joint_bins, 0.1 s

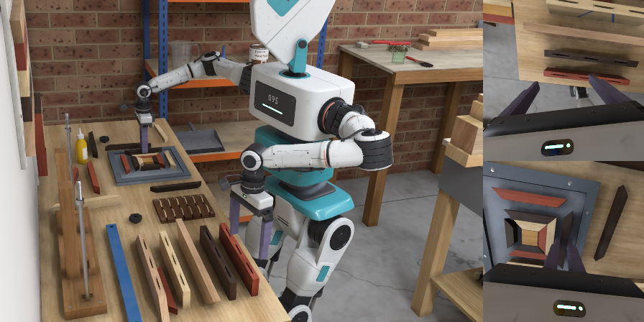R joints 105 99 -125 80 -89 69 -3, 286 -656 44, 0 0 -100, -26 -97 0, 18. L joints 108 56 -117 117 -87 75 -121, 400 250 138, 0 0 -100, 0 -100 0, 128. Torso joints 362. Base. Camera 1167 1235 957, -54 -73 -42, -82 57 6

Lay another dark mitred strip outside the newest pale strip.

127 127 127 127 129 126 127 69 128 128 128 128 128 128 128 255 128 128 128 128
